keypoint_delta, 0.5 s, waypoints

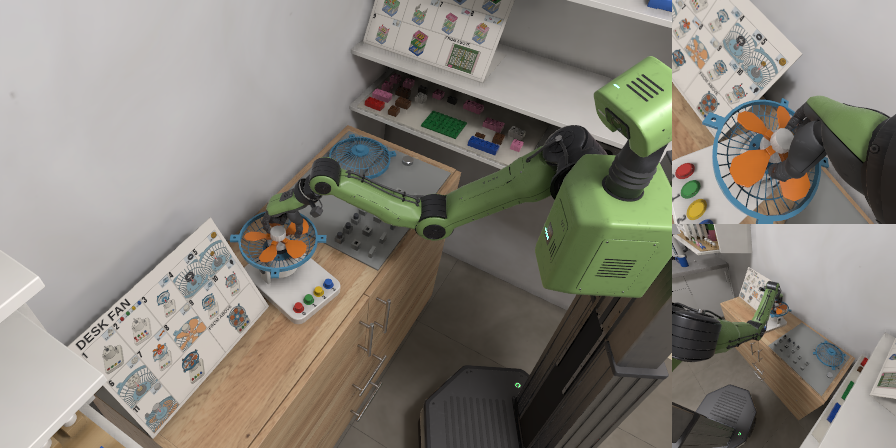R -125 1052 918, 0 100 -2, -98 0 19, 38, tips 15 12 125, 14 86 125, 6 44 74, -10 40 66. Base. Camera 2041, 1 74 67, 100 -1 0

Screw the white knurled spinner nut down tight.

R489500498490500509510499502t500507499i501488500m500500498r500500498 B500500500
